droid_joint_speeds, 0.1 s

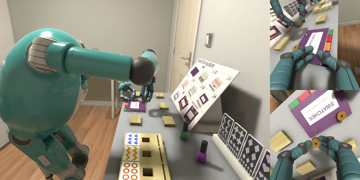R joints 97 39 -66 98 -97 96 -151, 470 -30 70, 0 -1 -100, 64 77 -1, 15, tips 0 -16 145, 12 16 146, -12 16 146. L joints 31 69 -34 125 -81 26 -160, 399 99 28, 27 -86 -43, -92 -11 -37, 7, tips 0 13 145, 12 -12 146, -12 -12 147. Torso joints 420. Base. Camera 294 -836 388, 13 94 -31, 99 -13 3

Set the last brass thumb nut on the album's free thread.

[-0.01, -0.10, -0.10, -0.09, -0.07, -0.05, -0.54, 1.00, 0.000, 0.000, 0.000, 0.000, 0.000, 0.000, 0.000, 0.000, 0.000, -0.01, 0.00, 0.01, -0.01, 0.03, 0.00, -0.03, 0.88, 0.000, 0.000, 0.000, 0.000, 0.000, 0.000, 0.000, 0.000, 0.000, 0.000, 0.000, 0.000, 0.00]
